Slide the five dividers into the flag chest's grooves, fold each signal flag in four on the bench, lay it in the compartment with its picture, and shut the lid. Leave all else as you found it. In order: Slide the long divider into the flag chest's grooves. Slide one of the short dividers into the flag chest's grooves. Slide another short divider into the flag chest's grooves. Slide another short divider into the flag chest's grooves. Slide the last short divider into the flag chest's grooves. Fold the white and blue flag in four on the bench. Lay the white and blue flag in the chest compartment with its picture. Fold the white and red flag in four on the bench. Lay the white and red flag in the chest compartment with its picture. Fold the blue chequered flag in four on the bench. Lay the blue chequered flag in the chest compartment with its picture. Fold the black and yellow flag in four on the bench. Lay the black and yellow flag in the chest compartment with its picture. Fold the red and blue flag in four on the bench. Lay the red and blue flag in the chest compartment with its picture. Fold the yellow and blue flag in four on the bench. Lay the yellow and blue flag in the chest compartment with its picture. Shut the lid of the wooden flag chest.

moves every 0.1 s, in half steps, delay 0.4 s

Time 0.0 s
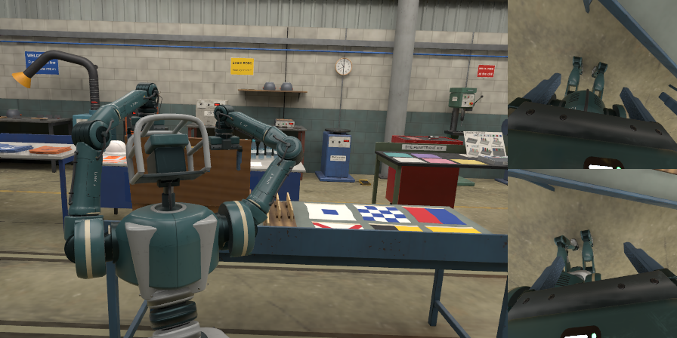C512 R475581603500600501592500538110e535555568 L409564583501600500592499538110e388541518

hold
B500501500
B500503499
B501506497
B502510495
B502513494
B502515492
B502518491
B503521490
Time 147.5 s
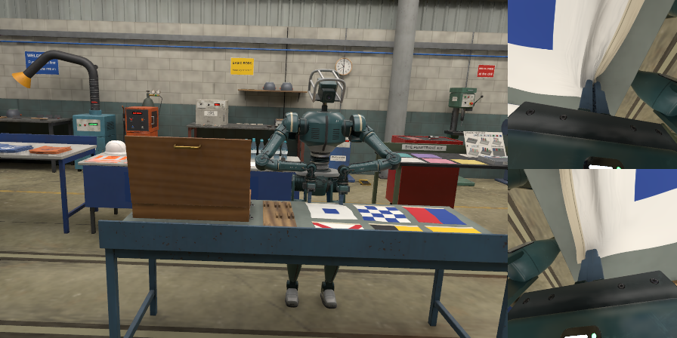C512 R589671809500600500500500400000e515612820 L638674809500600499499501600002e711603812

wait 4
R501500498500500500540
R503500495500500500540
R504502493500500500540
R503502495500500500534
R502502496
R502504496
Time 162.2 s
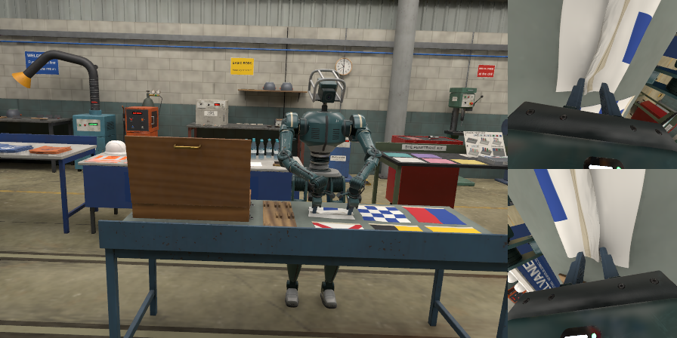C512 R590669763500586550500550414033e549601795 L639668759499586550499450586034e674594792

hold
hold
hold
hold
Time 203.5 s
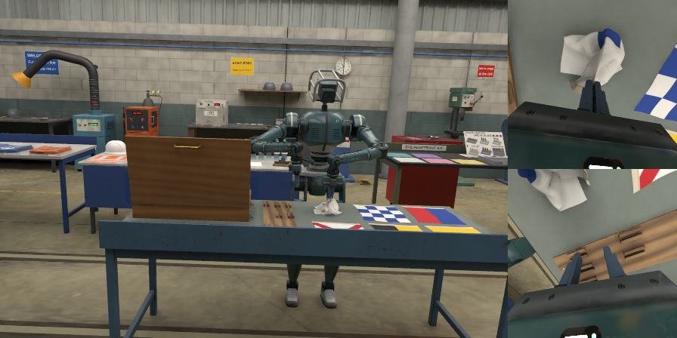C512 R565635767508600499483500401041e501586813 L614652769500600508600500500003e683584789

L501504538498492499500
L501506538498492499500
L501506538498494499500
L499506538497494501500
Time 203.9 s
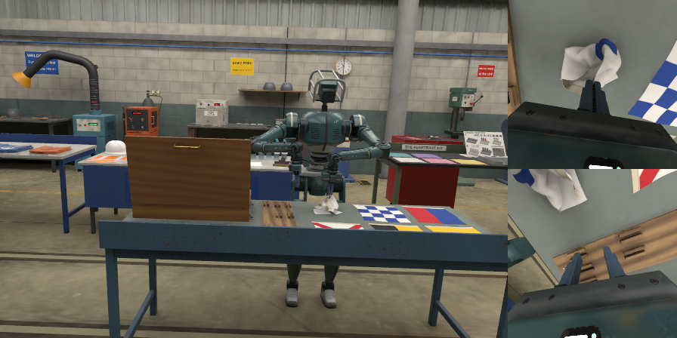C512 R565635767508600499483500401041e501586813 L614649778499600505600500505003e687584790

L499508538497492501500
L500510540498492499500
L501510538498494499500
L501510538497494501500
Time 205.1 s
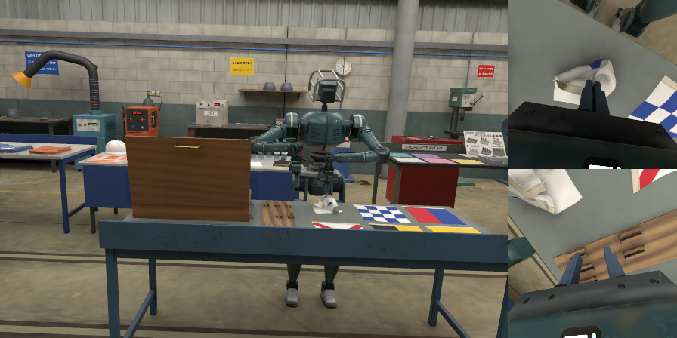C512 R565635767508600499483500401041e501586813 L613656802500600500598500519003e688591793

L499524530
L500522527500496500500
L501518521e496508505
L501514516500498500500
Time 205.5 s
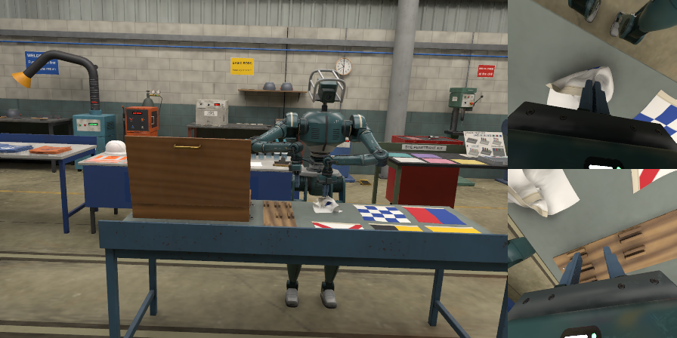C512 R565635767508600499483500401041e501586813 L613662809500600500597500524003e687597795

L499510511
L499506506502498501500
hold
L500500500500500500500
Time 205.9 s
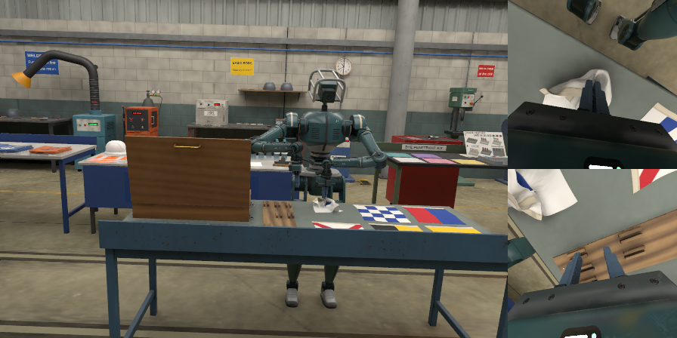C512 R565635767508600499483500401041e501586813 L614666814500600500597500525003e686599796

hold
hold
L500500487500494500500
L500500473500490500500
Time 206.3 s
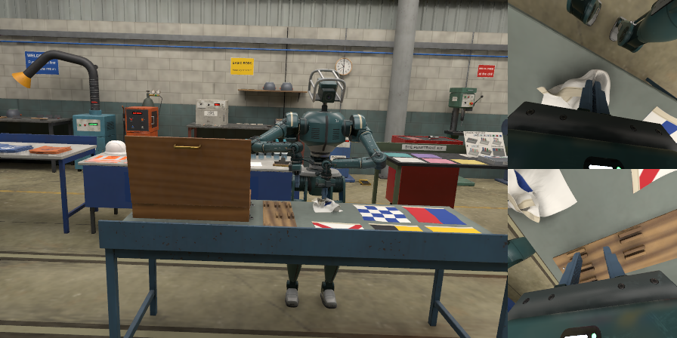C512 R565635767508600499483500401041e501586813 L613667815499600500596501526003e686600797

L501502467501488498500
L499502470501488498500
L500502482
L501500494
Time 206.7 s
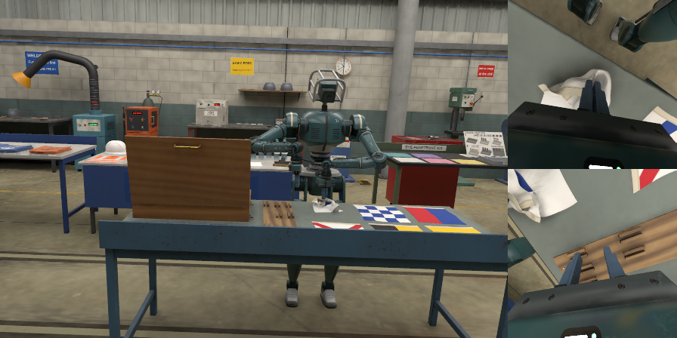C512 R565635767508600499483500401041e501586813 L613667813500600500596500529003e686600797

hold
hold
hold
L500500500500500500540
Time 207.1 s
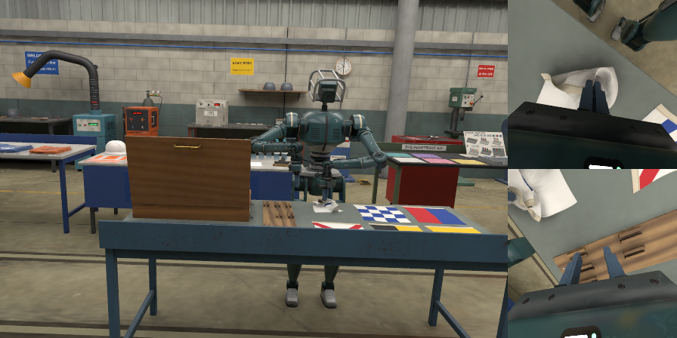C512 R565635767508600499483500401041e501586813 L613667808500600500594500535003e686599797

L500500500500500500540
L500500500500500500540
L500500500500500500536
hold
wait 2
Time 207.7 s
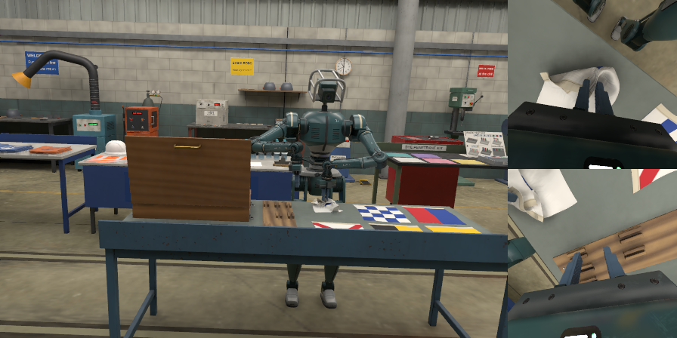C512 R565635767508600499483500401041e501586813 L613667808500600500594500535016e686599797

hold
hold
hold
R504502502500500500507 L500490500500496500500
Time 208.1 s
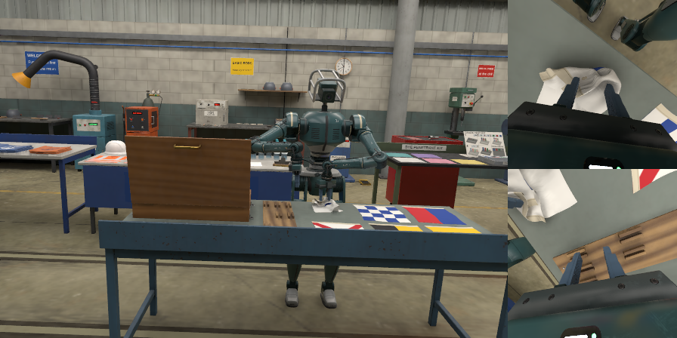C512 R565635767508600499483500401041e501586813 L613667808500600500594500535047e686599797

R510502503 L501476498500492500500
R515502505500498500500 L502462496499490502500
R519502507500496500500 L505452494500486500500
R523504507500494500500 L511444483500480500500
R528506507500494500500 L515442474500476500500
R531506509500494500500 L515458474500470500500
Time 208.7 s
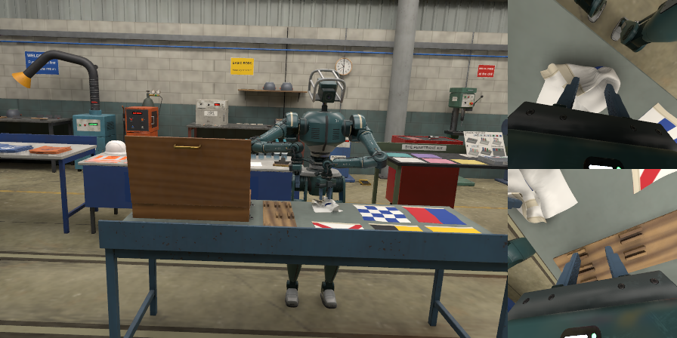C512 R566635767508600499483500401048e501587812 L613665808500600500593500537047e687598796

R531506510500494500500 L513476478502468501500
R529508510500494500500 L516488477501466503500
R529510510500494500500 L518490471501466503500
R530510508500494500500 L519490469502466501500
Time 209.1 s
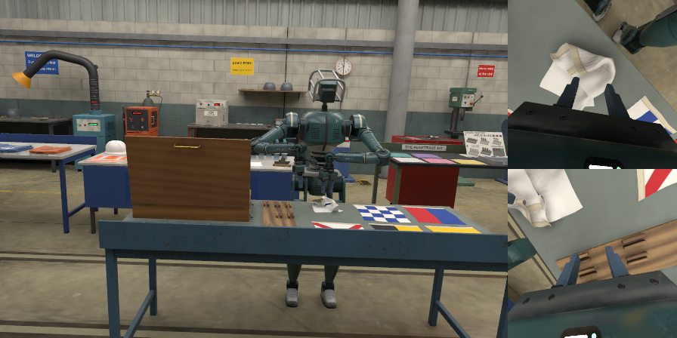C512 R572636769508600499488500401048e505589810 L616652804500600500585500553047e691593795

R528512507 L521492466502466501500
R526514506500496500500 L521494466501466503500
R527514509501496498500 L520494468503466504500
R527514509501496498500 L519494469503466504500
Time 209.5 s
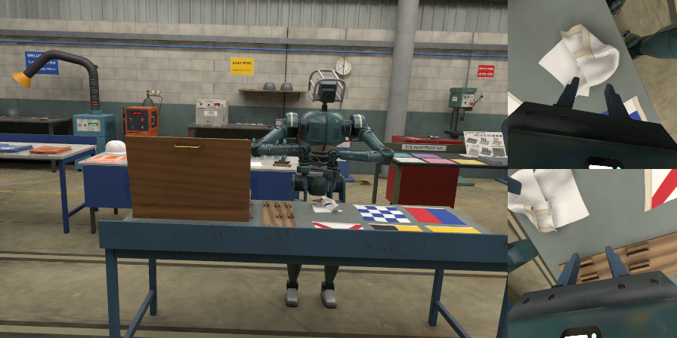C512 R578638771508600499492500400048e508590808 L619649799498600500571501570047e695593796

R526516506500496500500e517504488 L517494470501466503500
R527518504 L516496472502466501500
R524518505500498500500 L516500472502468501500
R525520508500496500500 L516506468501466503500
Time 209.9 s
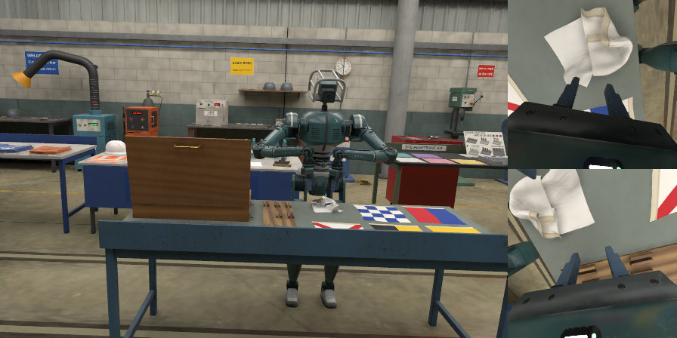C512 R584641773509600500495500400048e512593806 L624647792497600501550501586047e700592798

R524518505498496499500 L514510462500466504500
R522516504 L510514467500472504500
R518514504500498500500 L505514476500476504500
R512510503 L502510483501482503500
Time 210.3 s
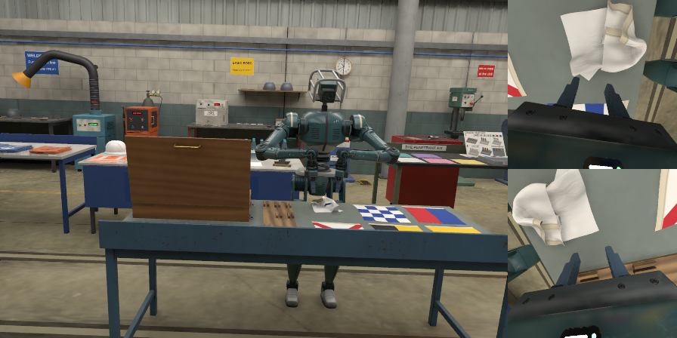C512 R589645774509600500497500400048e516594804 L628647786495600501527500596047e704592800

R508506502500498500500 L501508489499488502500
R504504502 L500504496500494500500
hold
hold
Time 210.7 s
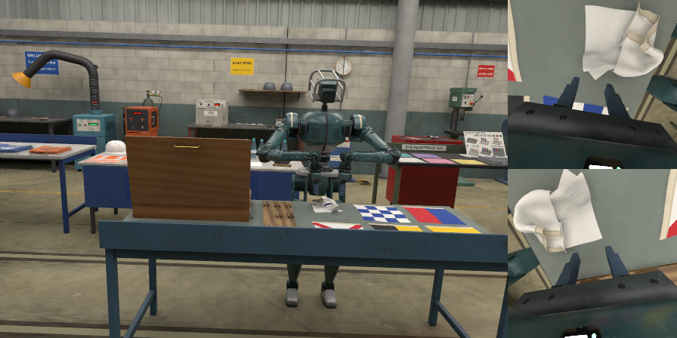C512 R594648776509600500499500400048e519597803 L630649779492600500505500600047e706594801

R500498500
hold
hold
hold
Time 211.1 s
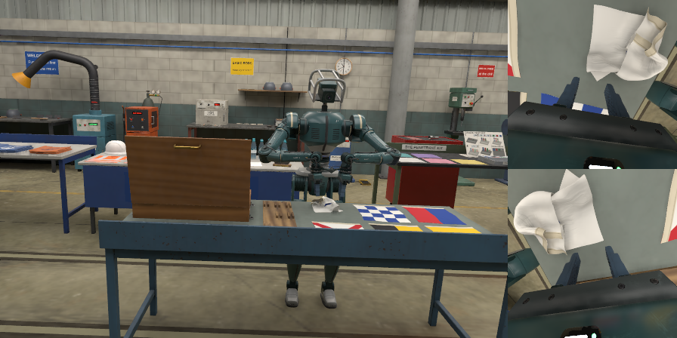C512 R595649776509600500500500400048e520597803 L630650778491600500499500600047e706594802

R504512500501500503500 L503510499494500499500
R506524501500500504500 L506522496488500497500
R510538503499500506500 L511536496483498494500
R512546503501500507500 L512542493479498492500
R513552504500500509500 L512544495479500492500e501510507
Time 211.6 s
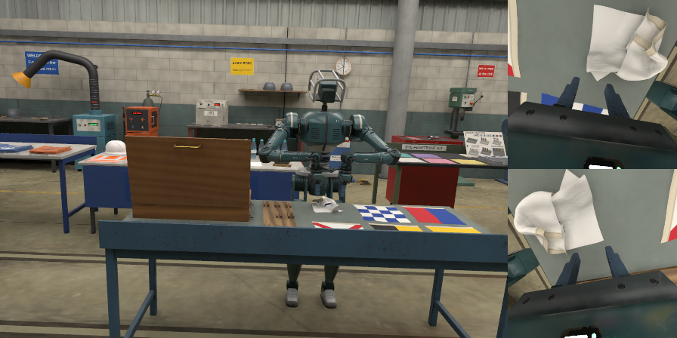C512 R595649776508600500500500400048e520597803 L630650778491600499499501600047e706594802

R512552503500500509500 L509544495481500493500
R511552501 L504546497487500496500
R509552500 L500548500
R506542501 L498538499
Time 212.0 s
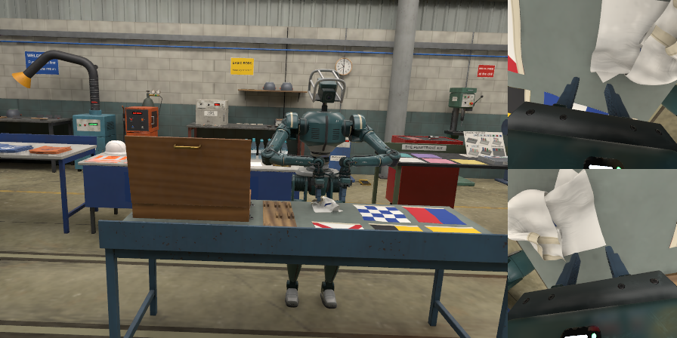C512 R597658777503600500500500400048e524600802 L633658777497599486499514599047e706597804

R504528502 L498528499
R504514502 L498514499
L500504500
hold
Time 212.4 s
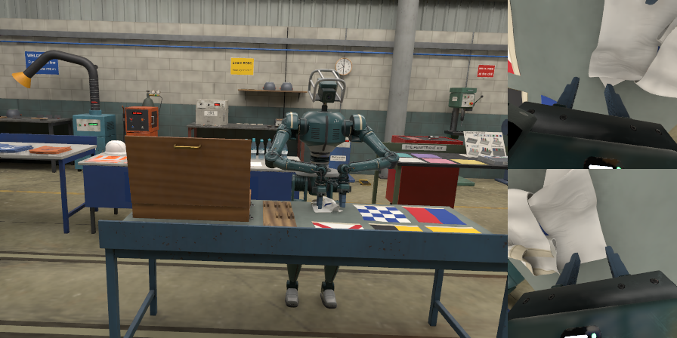C512 R599670777500600501500501400048e530605803 L633668776500598479500521598047e705600805

R498500499
hold
hold
R500502500
L500502500
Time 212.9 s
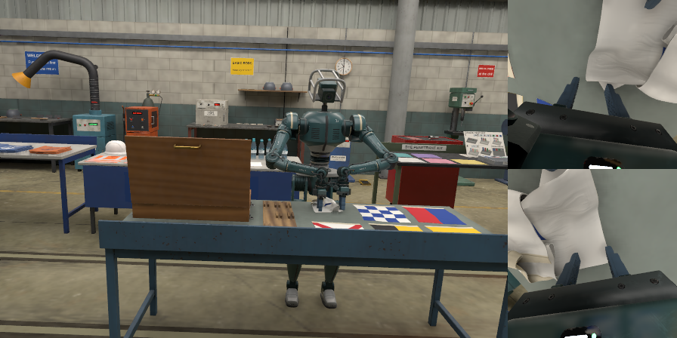C512 R600672777500600500500500400048e531606804 L633671776500598479500521598047e704602806

R500502500
R500504500 L500504500
hold
R500504500 L500502500
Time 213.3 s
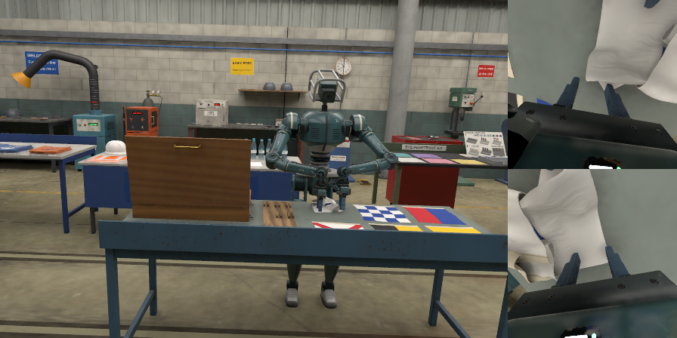C512 R600672777500600500500500400048e530606804 L633671776500598479500521598047e704602806

L498502499
R500502500 L498504499
R500502500 L500504500
R500504500
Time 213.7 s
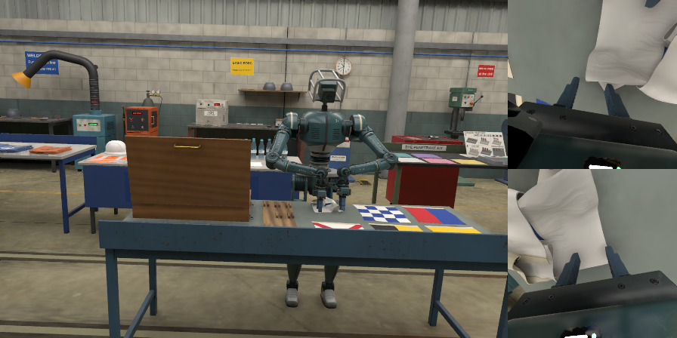C512 R600673777500600500500500400048e531606804 L633672776500598479500521598047e704602806

R500504500 L501502498
L501504498
hold
L500502500
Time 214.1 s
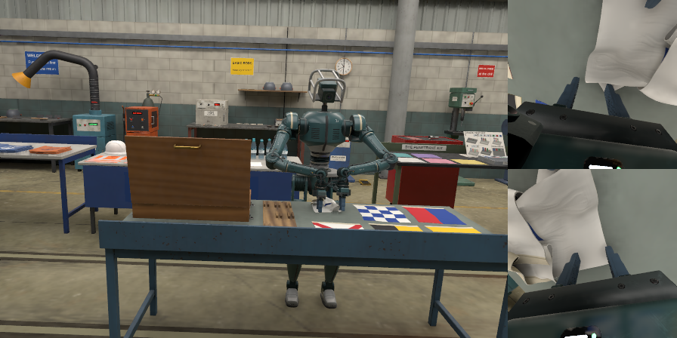C512 R600674777500600500500500400048e531607804 L633672776500598479500521598047e704602806

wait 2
L502504496
R496504498 L504502493
R493502496 L506502487
R489502495 L511502483
R487504494 L512500479
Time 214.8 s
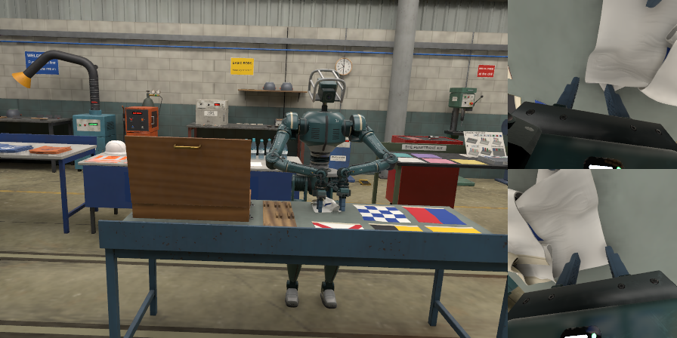C512 R600674777500600500500500400048e531607804 L633673776500598479500521598047e704602806

R486504493 L512500479
R485502495 L512500479
R485502495 L512498479
R485504495 L512498479
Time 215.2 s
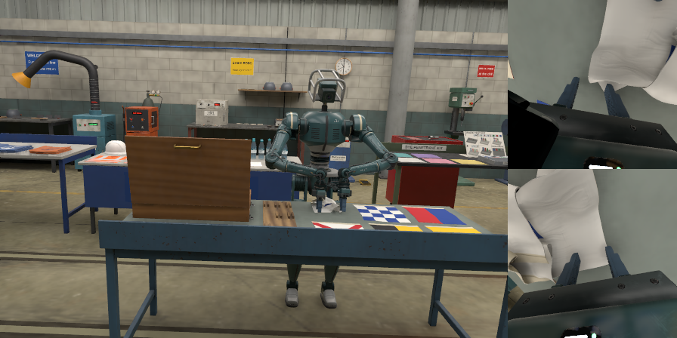C512 R598674776500600500500500400048e529606804 L635673773500598479500521598048e705601806

R486504493 L511500481
R485502495 L511500481
R485504495 L510500480
R485504495 L510502480
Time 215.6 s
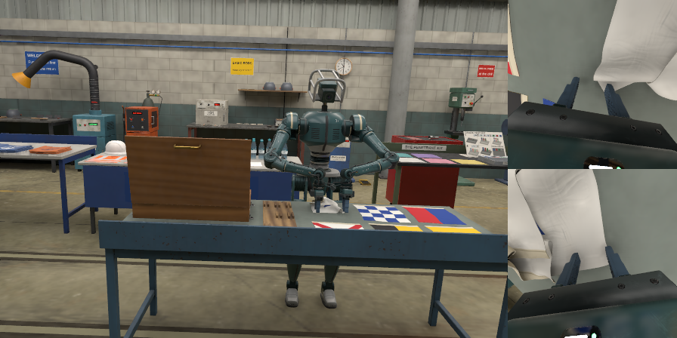C512 R596674775500600500500500400048e527606805 L637673769500598479500521598047e706600806

R485504495 L512504479
R487504494 L511504481
R489504495 L509502486
L504502491
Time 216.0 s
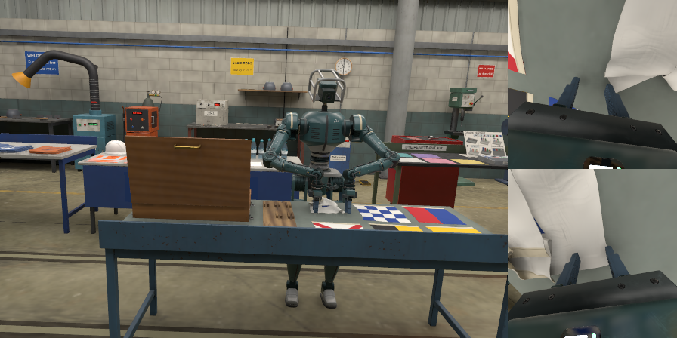C512 R593674774500600500500500400048e526605805 L640673765499598479500521598047e706599806

R496502500
L502502496
hold
hold
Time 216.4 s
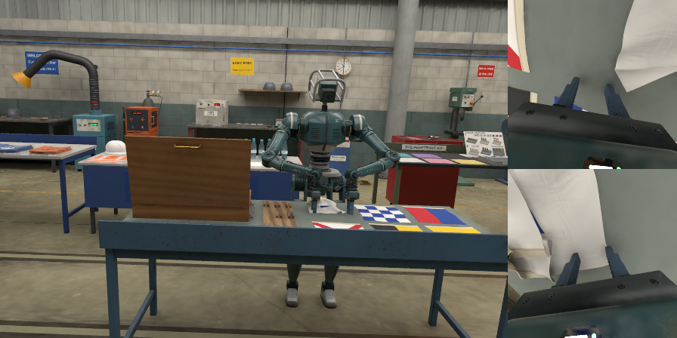C512 R591674772500600500500500400048e525604805 L642673762499598479500521598047e707599805

L500500500500500500500
L500494500502498501500
L499486502503494499500
L500478504504492500500
L497470510506490501500
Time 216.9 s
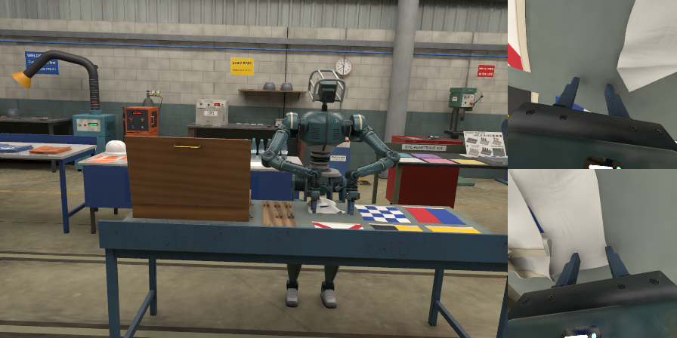C512 R590674772500600500500500400048e524604805 L642673762499598479500521598048e707599805

L495470515508486502500
L489476522510480503500
L489484522508476502500
L491490518506472501500
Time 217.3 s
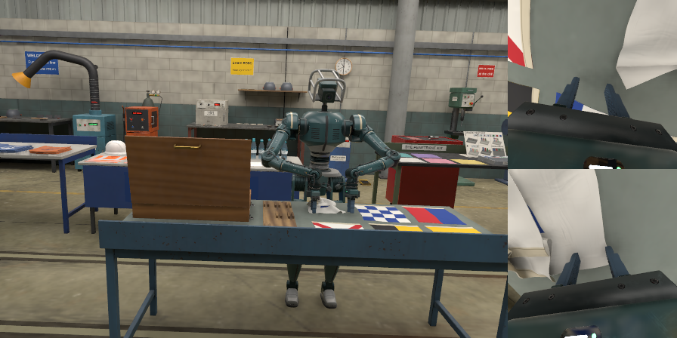C512 R590673772500600500500500400048e524604805 L642670762500598482495518598047e707598805

L489494517506470501500
L489496519507468504500
L488496521505468503500
L488496521505470503500
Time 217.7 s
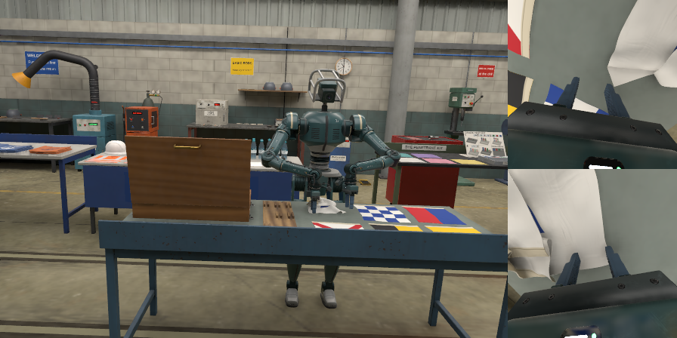C512 R590673772500600500500500400048e524604805 L640665766501599487479513597047e707597804

L488496521505470503500
L488496521505470503500
L485496522505470503500
L485498522505470503500
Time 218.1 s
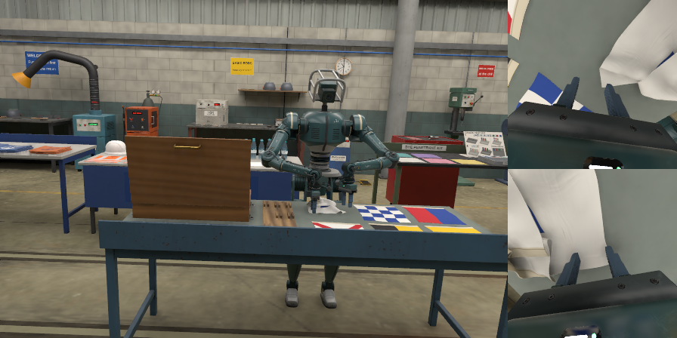C512 R590673772500600500500500400048e524604805 L638663771502600492457508590047e705600805

L489498519505474503500
L492498516504478502500
L494498513504484500500
L494498508502490501500e497498496
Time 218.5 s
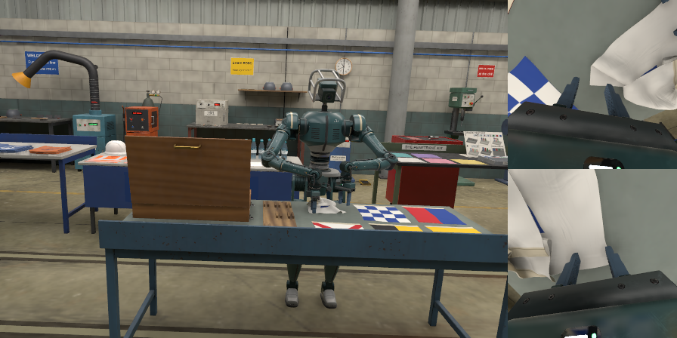C512 R590674772500600500500500400048e524604805 L635663775501600496437504578047e703602806

L496500503502494501500
hold
L500500500500500500500
hold
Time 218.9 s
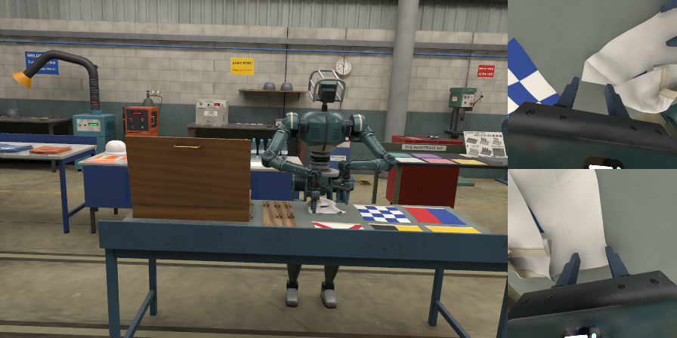C512 R590674772500600500500500400048e524604805 L633662778501600500426501567047e702605807

hold
hold
L500508500500500500493
L498516499
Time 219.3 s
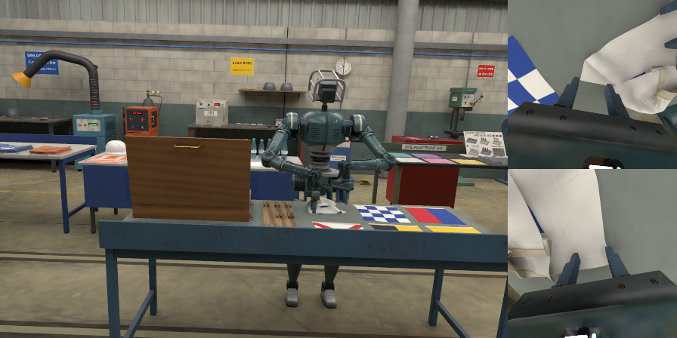C512 R590674772500600500500500400048e524604805 L633662779500600500425501566047e702604806

L497524501
L497528501
L497532501
L497532501502502501500
L500526500
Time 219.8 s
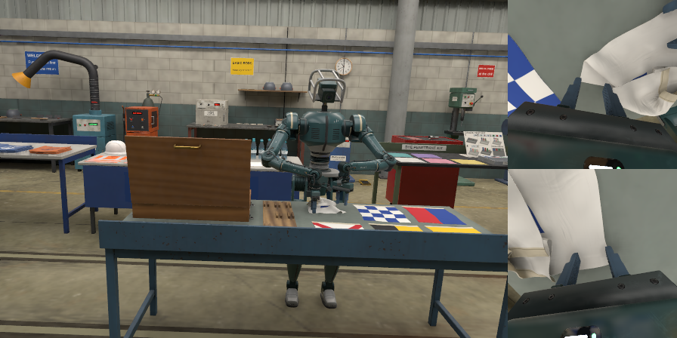C512 R590674772500600500500500400048e524604805 L632664779500600500425501566040e702605807

L500518500
hold
hold
hold
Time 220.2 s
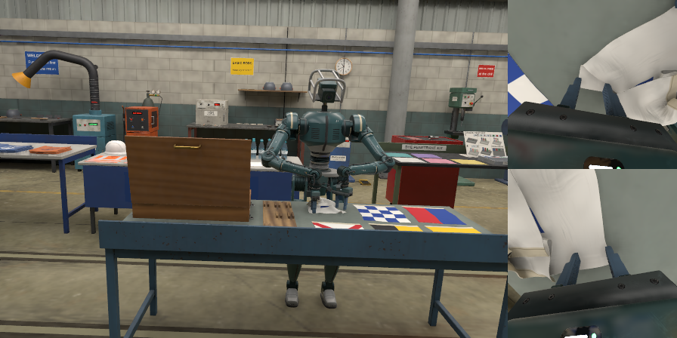C512 R590674772500600500500500400048e524604805 L632671779500600500425500567041e700607808

hold
R500504500 L500504500
R500506500 L500506500
L500508500
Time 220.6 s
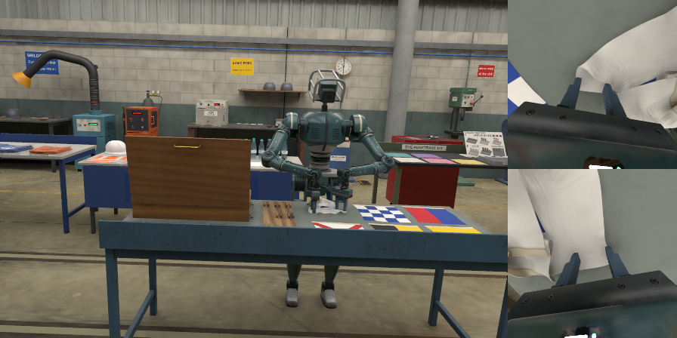C512 R590674772500600500500500400048e524604805 L632673779500600500425500567041e700608808

L498508499
L498508499
L500506500
R500508500 L501506498
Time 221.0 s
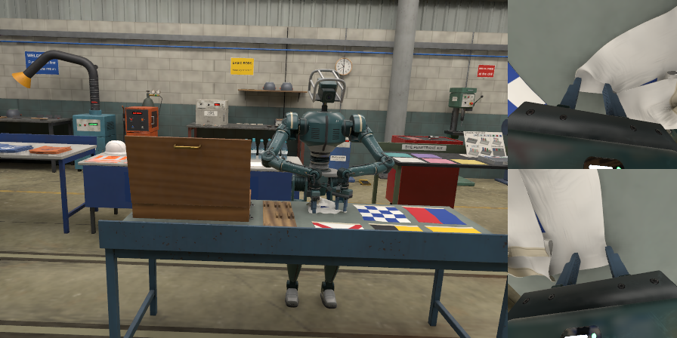C512 R591674772500600500500500400048e524604805 L632673779500600500425500567041e700608808

L501508498
R500506500
hold
hold
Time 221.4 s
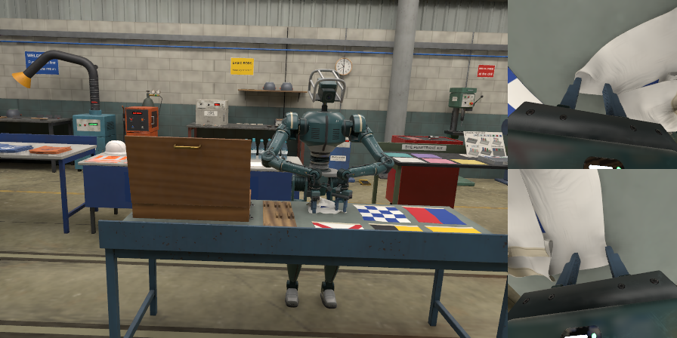C512 R591674772500600500500500400048e525604805 L632674779500600500426500567041e699608809

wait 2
R500508500502498501490 L500506500500498500490
R500506500502498501490 L500506500500498500490
R499506502503500499490 L503506499499500497490
R499506502501500498495 L503506499499500497500
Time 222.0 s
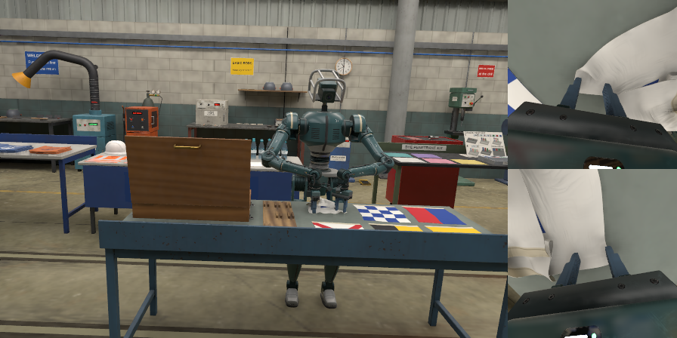C512 R591674772500600500500500400048e525604805 L632674779499600500426499567040e700608809

R499508502
R499508502502500501500
hold
hold
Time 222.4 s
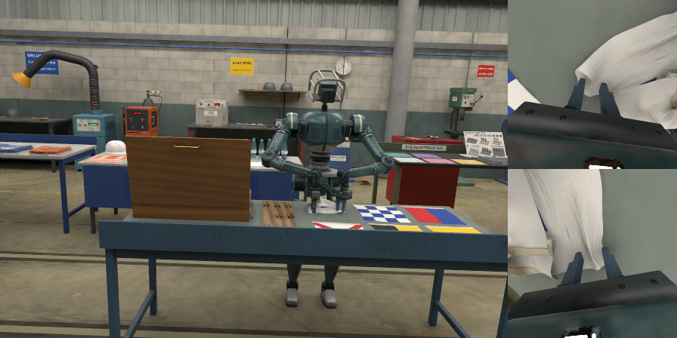C512 R590674772501600499501499400033e524604805 L631674779499600500426499567027e699609809

R501506503502500501490 L505508498501500498490
hold
R499508502 L505506498
hold
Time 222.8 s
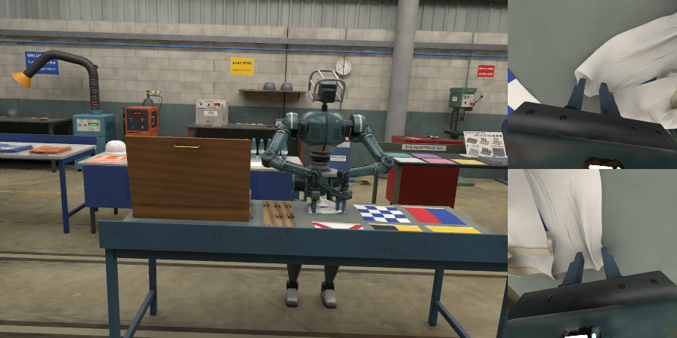C512 R590674772500600500501500400033e525604805 L631674779499600500425499567027e699609809

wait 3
R499508502500500500490 L503508499499498497491
R499506502500500500490 L503506499499498497491
R499506502502500501490 L504506500501500498493
R499506502502500501493
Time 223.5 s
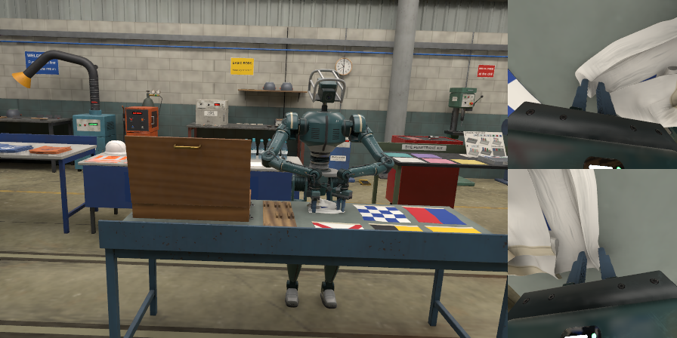C512 R591674772500600500501500400023e525604805 L631674779499600500426499567017e700608809

R499508502502500501494
R499506502
R499506502501500498495
hold
